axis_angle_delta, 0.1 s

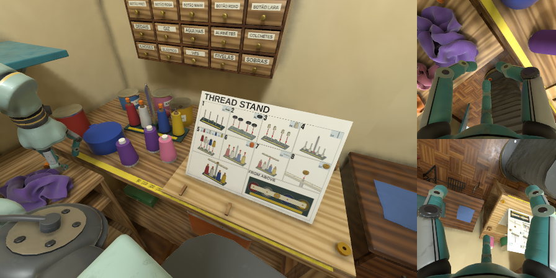R 336 -337 1229, 0 0 -100, 0 100 0, 142, tips 0 -82 147, 71 41 147, -71 41 147. L 143 608 981, 3 16 -99, 100 0 3, 40, tips 0 28 147, 24 -14 146, -24 -14 146. Base. Camera 92 49 1360, 63 43 -65, 57 -82 0

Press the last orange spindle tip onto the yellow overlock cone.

right position: 0.0 0.0 -0.1; middle: 0.0 0.0 0.0
left position: 0.1 0.0 -0.1; rotation: 0.41 -0.67 -0.62 0.1; gripper: 4.0; thumb: 0.0 0.0 0.0; index: 0.0 0.0 0.0; middle: -0.1 -0.1 0.0
base: 0.0 0.0 0.0
